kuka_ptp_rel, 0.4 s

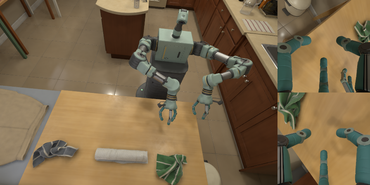R joints 110 14 -112 91 -133 76 64, 660 -35 941, 64 0 -77, -77 0 -64, 60, tips 0 -38 146, 33 19 146, -32 19 146. L joints 112 39 -105 108 -133 85 49, 609 187 975, 59 0 -81, 81 1 59, 60, tips 0 38 146, 33 -19 147, -33 -19 147. Torso joints 258. Base. Camera 1101 -260 1848, -58 1 -82, -8 99 7

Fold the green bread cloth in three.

R: PTP_REL {A1 0.05, A2 0.01, A3 0.00, A4 0.10, A5 -0.03, A6 0.04, A7 0.07}
R: GRIP(60.0)
L: PTP_REL {A1 0.04, A2 0.04, A3 0.00, A4 0.10, A5 -0.02, A6 0.03, A7 0.04}
L: GRIP(60.3)
SET_base({forward 77.0, left -21.7, turn_left 0.04})
